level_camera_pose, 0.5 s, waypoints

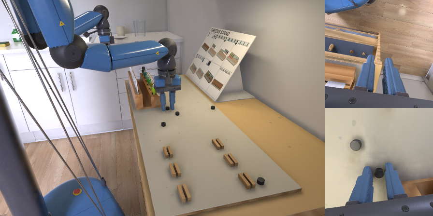R 9 364 776, 0 100 0, -98 0 -22, 25. L -299 253 1159, 1 100 -1, -22 1 97, 19. Base. Camera 387, -1 43 90, 100 3 0
R502591444500600500402500478025 L425563540501600499478501597019 B500500500

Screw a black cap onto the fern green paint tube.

R502591444500600500402500478000
